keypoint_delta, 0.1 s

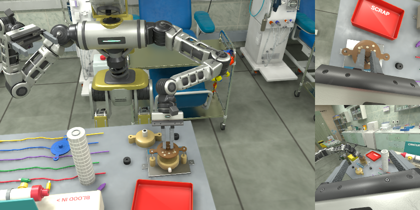R -422 468 956, 77 13 -63, -63 -1 -78, 110. L 25 765 756, 1 84 -54, -100 0 -3, 15. Camera 867, -1 61 79, 100 2 0

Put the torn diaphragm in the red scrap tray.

R500500500500500500499500500 L501496500514500500486500500
